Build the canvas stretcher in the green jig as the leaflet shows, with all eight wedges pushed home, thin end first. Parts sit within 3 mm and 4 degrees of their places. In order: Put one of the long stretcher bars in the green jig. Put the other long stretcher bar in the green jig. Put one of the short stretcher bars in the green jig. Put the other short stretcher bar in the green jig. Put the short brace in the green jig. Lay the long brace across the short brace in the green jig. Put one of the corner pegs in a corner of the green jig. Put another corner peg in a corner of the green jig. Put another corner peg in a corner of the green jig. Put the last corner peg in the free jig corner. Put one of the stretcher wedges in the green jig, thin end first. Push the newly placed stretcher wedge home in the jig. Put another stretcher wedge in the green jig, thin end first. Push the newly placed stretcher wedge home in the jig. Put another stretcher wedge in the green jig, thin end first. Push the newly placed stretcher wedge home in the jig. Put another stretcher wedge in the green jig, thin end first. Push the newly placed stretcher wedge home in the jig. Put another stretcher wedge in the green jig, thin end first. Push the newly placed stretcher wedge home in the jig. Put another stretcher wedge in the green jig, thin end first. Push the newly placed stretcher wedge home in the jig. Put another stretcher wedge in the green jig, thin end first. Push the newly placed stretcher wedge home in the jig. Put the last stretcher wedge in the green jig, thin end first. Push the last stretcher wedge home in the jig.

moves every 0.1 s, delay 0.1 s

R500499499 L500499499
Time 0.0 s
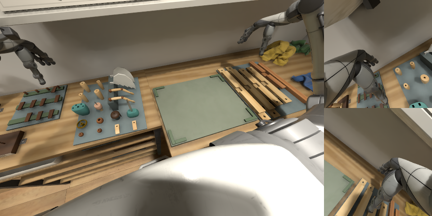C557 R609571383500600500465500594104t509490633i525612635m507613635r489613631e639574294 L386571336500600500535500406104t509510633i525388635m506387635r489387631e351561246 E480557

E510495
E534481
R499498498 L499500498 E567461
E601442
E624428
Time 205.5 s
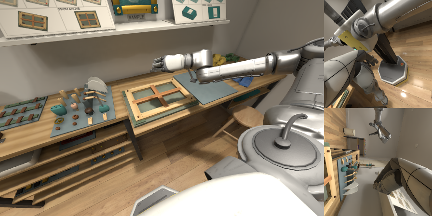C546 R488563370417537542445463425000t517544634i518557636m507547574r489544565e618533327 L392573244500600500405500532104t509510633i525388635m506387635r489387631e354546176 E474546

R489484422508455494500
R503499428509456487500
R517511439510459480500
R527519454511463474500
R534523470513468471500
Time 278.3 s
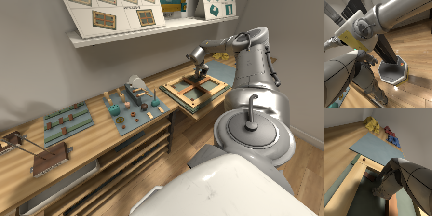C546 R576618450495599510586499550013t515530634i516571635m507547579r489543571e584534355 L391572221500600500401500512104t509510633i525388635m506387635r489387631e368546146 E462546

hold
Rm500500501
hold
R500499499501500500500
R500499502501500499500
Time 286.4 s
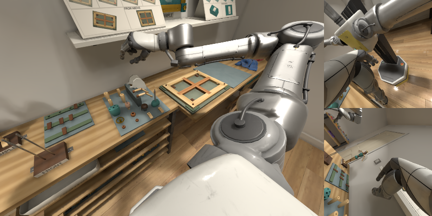C546 R465549365432568528426439471013t515530634i516571635m507547580r489543571e602528341 L391572221500600500401500512104t509510633i525388635m506387635r489387631e368546146 E462546

R512522513491512482500e496512507
R515526502495505479500e496514508
R518528491496499478500e493515509
R521527481495494477500e495514508
R523524474495489478500e494514508
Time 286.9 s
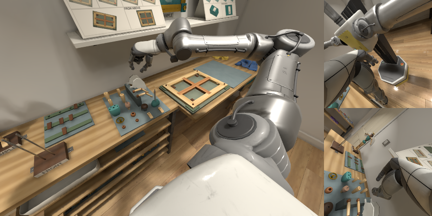C546 R473563368463590524407465488013t515530634i516571635m507547580r489543571e601534344 L391572221500600500401500512104t509510633i525388635m506387635r489387631e368546146 E462546

R525519469495485481500e494515507
R526515467494483483500e496515506
R526510467494482485500e495513506
R525507468495482487500e495513506
R524504471495482490500e496513505
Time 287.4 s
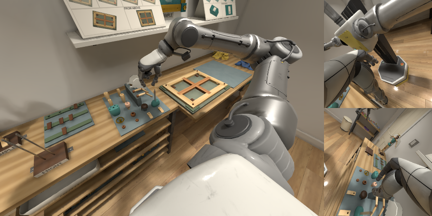C546 R487572352488599509407492463013t515530634i516571635m507547580r489543571e600540347 L391572221500600500401500511104t509510633i525388635m506387635r489387631e368546146 E462546

R522502475495483492500e495512505
R519500479496485494500e496510504
R516499484497488495500e495507504
R512499488497491496500e497505503
R507499492498495498500e497506503
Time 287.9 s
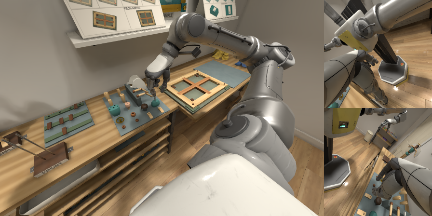C546 R497573340499600501420500440013t515530634i516571635m507547580r489543571e599545347 L391572221500600500401500511104t509510633i525388635m506387635r489387631e368547146 E462546

R503499496499498499500e496504503
hold
hold
R500500499t500499500
R498507499t500503500i500496500
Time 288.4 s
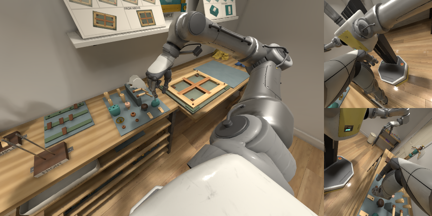C546 R498573339500600500422500438013t515530634i516571635m507547580r489543571e599545348 L391572221500600500401500512104t509510633i525388635m506387635r489387631e368546146 E462546

R492514498501500501500t501504500i501495500
R476512496i501495500
R459505493502500501500t500503500i500495500
R446501490502500502500t501503500
R439500489502501502500i500498500
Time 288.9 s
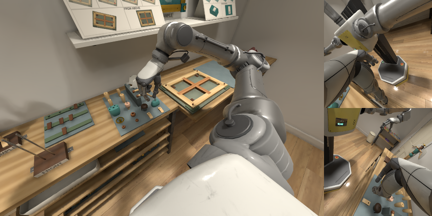C546 R486578337500600501422501438005t516534634i517564636m507547580r489543571e589553355 L391572221500600500401500512104t509510633i525388635m506387635r489387631e368546146 E462546

R436498488502501502500t500499500i500498499
R436498488503500503500t500504499i501494498m500500499r500500499
R436499488503500503500t500500501i500501500m499500500r500501500
R436499488502501503500t500499500i500502500
R436499488502501503500t500505499i500496499m500500499r500500499
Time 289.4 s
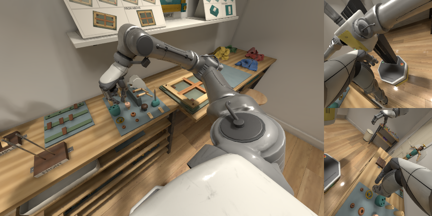C546 R452578331498600505422501438001t516537634i517561635m507547580r489544571e553560366 L391572221500600500401500512104t509510633i525388635m506387635r489387631e368546146 E462546

R436499489503501503500t501513496i502488496m500500496r500500497
R436498489503501503500t501516495i502486495r500500497
R436498489502501504500t499496502i499507503m500500502r500500502
R437499489502501504500i499508503m500500502
R437500490503500503500i499507502m500500502
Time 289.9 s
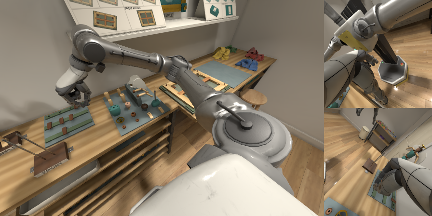C546 R419578325495600508421501439000t517541633i518559635m507547579r489544570e519561365 L391572221500600500401500512104t509510633i525388635m506387635r489387631e369546146 E462546

R437502492503500503500m500500501
R438506496502501503500
R447519509502501504500
R457532523503501504500
R467541534503501504500
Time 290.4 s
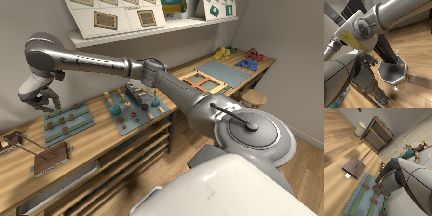C546 R388583325492599512421501439001t516538635i517563636m507547580r489544572e493559354 L391573221500600500401500512104t509510633i525388635m506387635r489387631e369546146 E462546

R472544536503501503500
R475542535502501503500
R478538530502501503500
R484534524
R489530518502501502500
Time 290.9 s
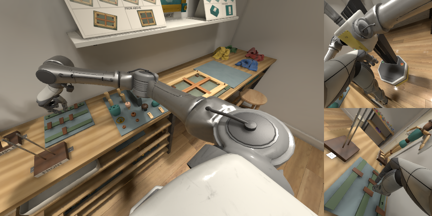C546 R373605341489598515420500440001t516538635i517563636m507547580r489544572e484567347 L391572221500600500401500512104t509510633i525388635m506387635r489387631e369546146 E462546

R495523512
R499517506
R501509502
R502503500
hold
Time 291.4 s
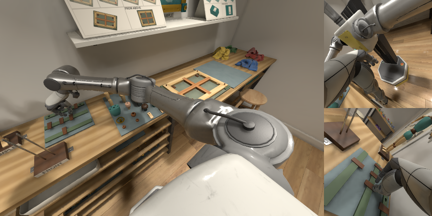C546 R370614345488598516420500441001t516538635i517563636m507547580r489544572e481572343 L391572221500600500401500512104t509510633i525388635m506387635r489387631e369546146 E462546

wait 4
R502498500
hold
hold
hold
R502503500
R502508500
R501509500
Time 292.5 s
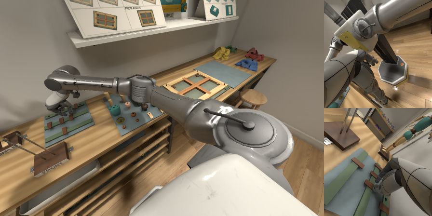C546 R371615346488598516420500441001t516538635i517563636m507547580r489544572e482572344 L391572221500600500401500512104t509510633i525388635m506387635r489387631e369546146 E462546

R501506500
R502504500
R502504500
R500502502500499500500
R499500503500498500500
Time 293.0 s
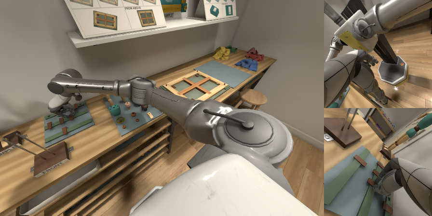C546 R371619346488598516420500441001t516538635i517563636m507547580r489544572e482574343 L391572221500600500401500512104t509510633i525388635m506387635r489387631e369546146 E462546

R498500504
R499500504500498500500
R500499502
hold
R501495499t500500499
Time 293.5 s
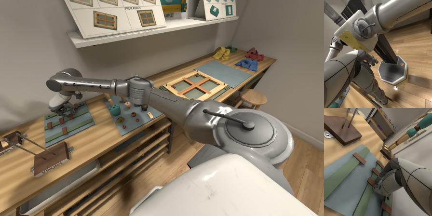C546 R369619348488598516421500438001t516538635i517563636m507547580r489544572e479573342 L391572221500600500401500512104t509510633i525388635m506387635r489387631e369546146 E462546

R501491499e498493500
R501491500e499492500
hold
hold
Rt500500501
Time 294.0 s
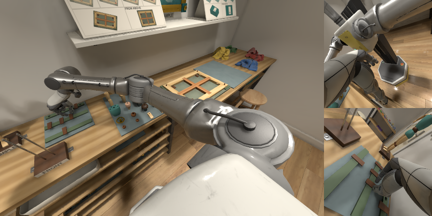C546 R369616347488598516421500438001t516538634i517563636m507547580r489544572e479571342 L391572221500600500401500512104t509510633i525388635m506387635r489387631e369546146 E462546

Rt500498501i500503500
R500499501t499494500i499506500
R499500503t499492500i499508500
R499500503501501501500
R499500503
R499500504500501500500i500502500
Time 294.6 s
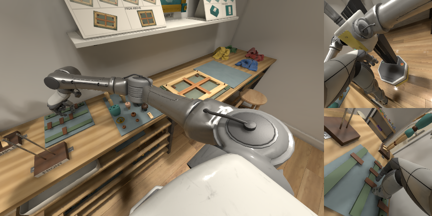C546 R368617349488598516421500439012t515530634i517570636m507547580r489544572e479571341 L391573221500600500401500512104t509510633i525388635m506387635r489387631e369546146 E462546

R498501504500501500500
R500505502500501500500
R501508501
R502507500
R502504499
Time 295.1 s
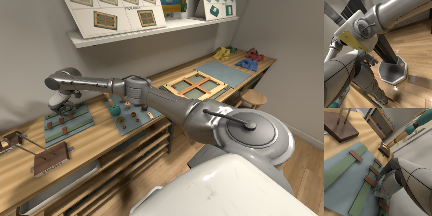C546 R367619350488598517420500440014t515529634i517572636m507547580r489544572e477571340 L391573221500600500401500512104t509510633i525388635m506387635r489387631e369546146 E462546

R502502499
hold
hold
hold
Rt501505500i500496500
Rt501506500i500495500
